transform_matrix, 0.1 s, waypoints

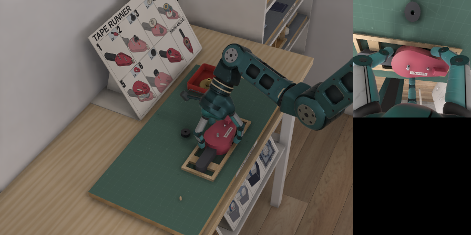R 506 26 56, -1 -1 -100, -10 -99 1, 94, tips 0 -55 152, 47 27 152, -49 28 152. Camera -172 821 1098, 53 -50 -68, -71 -70 -3
matrix: 0.994 -0.104 -0.009 0.506 -0.104 -0.995 -0.006 0.026 -0.009 0.007 -1.000 0.056; gripper: 0.094; thumb: 0.000 -0.055 0.152; index: 0.047 0.027 0.152; middle: -0.049 0.028 0.152

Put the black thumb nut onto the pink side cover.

matrix: 0.994 -0.112 -0.010 0.506 -0.112 -0.994 -0.007 0.026 -0.009 0.008 -1.000 0.056; gripper: 0.098; thumb: 0.000 -0.057 0.152; index: 0.049 0.029 0.152; middle: -0.050 0.029 0.152
